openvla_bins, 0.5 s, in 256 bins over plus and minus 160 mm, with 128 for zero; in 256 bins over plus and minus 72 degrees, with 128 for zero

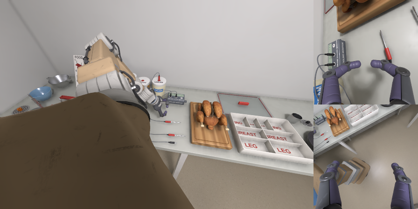R 365 338 -11, 19 25 95, 78 55 -30, 126, tips 0 -74 146, 0 74 147. L 71 36 776, 56 39 73, -26 92 -29, 21, tips 0 19 130, 0 -18 130. Base. Head 67 45. Camera 645, 0 -71 -70

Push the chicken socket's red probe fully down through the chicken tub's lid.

128 128 128 128 128 128 255 128 128 128 128 128 128 113 173 125 85 125 110 42 128 128 128 128 128 128 128 128 128 128 128
